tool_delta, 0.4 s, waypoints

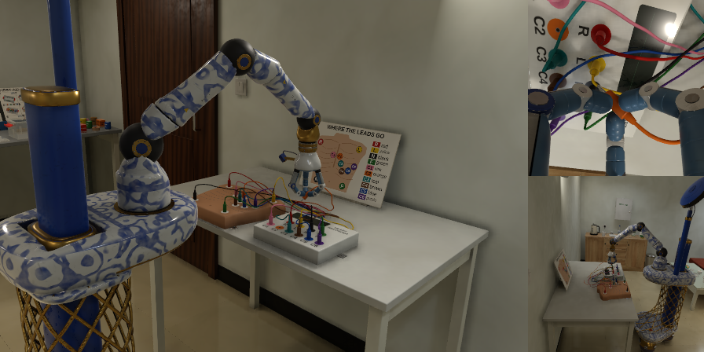R 149 470 1413, 2 100 0, 88 -2 47, 10, tips 0 -12 132, 11 5 133, -13 6 132. Base. Camera 614, 1 28 96, 100 -3 0

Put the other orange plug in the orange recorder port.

R500473499482495554490t500501500i491499495m508499496 B500500500
